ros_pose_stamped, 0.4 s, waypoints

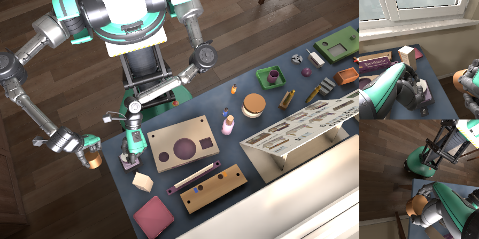R 541 -297 116, 46 -7 -89, -82 36 -45, 51, tips 15 13 124, 24 79 125, 6 80 125, -10 43 56, -22 41 51. L 565 -176 73, 12 -53 -84, -98 -22 0, 3, tips 18 -33 106, 18 -59 108, 7 -44 67, -10 -41 60, -21 -41 54. Base. Camera 902 -12 1026, -40 8 -91, 30 95 -5
right_pose: {position: {x: 0.5406, y: -0.2966, z: 0.1156}, orientation: {x: -0.542, y: 0.806, z: -0.162, w: 0.174}}
right_gripper: {position: 0.0511}
right_thumb: {thumb_x: 0.0149, thumb_y: 0.0134, thumb_z: 0.1245}
right_index: {index_x: 0.0240, index_y: 0.0787, index_z: 0.1254}
right_middle: {middle_x: 0.0059, middle_y: 0.0803, middle_z: 0.1253}
right_ring: {ring_x: -0.0096, ring_y: 0.0428, ring_z: 0.0560}
right_little: {little_x: -0.0216, little_y: 0.0414, little_z: 0.0514}
left_pose: {position: {x: 0.5648, y: -0.1760, z: 0.0732}, orientation: {x: 0.750, y: -0.599, z: 0.218, w: 0.177}}
left_gripper: {position: 0.0033}
left_thumb: {thumb_x: 0.0177, thumb_y: -0.0330, thumb_z: 0.1064}
left_index: {index_x: 0.0181, index_y: -0.0587, index_z: 0.1084}
left_middle: {middle_x: 0.0067, middle_y: -0.0439, middle_z: 0.0674}
left_ring: {ring_x: -0.0104, ring_y: -0.0414, ring_z: 0.0597}
left_little: {little_x: -0.0215, little_y: -0.0407, little_z: 0.0540}
base: {forward: 0.0000, left: 0.0000, turn_left: 0.000}

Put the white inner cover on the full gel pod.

right_pose: {position: {x: 0.5412, y: -0.2964, z: 0.1153}, orientation: {x: -0.542, y: 0.806, z: -0.163, w: 0.174}}
right_gripper: {position: 0.0361}
right_thumb: {thumb_x: 0.0159, thumb_y: 0.0334, thumb_z: 0.1214}
right_index: {index_x: 0.0228, index_y: 0.0693, index_z: 0.1242}
right_middle: {middle_x: 0.0056, middle_y: 0.0693, middle_z: 0.1231}
right_ring: {ring_x: -0.0097, ring_y: 0.0431, ring_z: 0.0558}
right_little: {little_x: -0.0209, little_y: 0.0405, little_z: 0.0521}
left_pose: {position: {x: 0.5655, y: -0.1757, z: 0.0662}, orientation: {x: 0.754, y: -0.595, z: 0.218, w: 0.173}}
left_gripper: {position: 0.0000}
left_thumb: {thumb_x: 0.0177, thumb_y: -0.0346, thumb_z: 0.1054}
left_index: {index_x: 0.0184, index_y: -0.0554, index_z: 0.1070}
left_middle: {middle_x: 0.0066, middle_y: -0.0439, middle_z: 0.0673}
left_ring: {ring_x: -0.0105, ring_y: -0.0413, ring_z: 0.0594}
left_little: {little_x: -0.0210, little_y: -0.0407, little_z: 0.0540}
base: {forward: 0.0001, left: -0.0001, turn_left: 0.000}
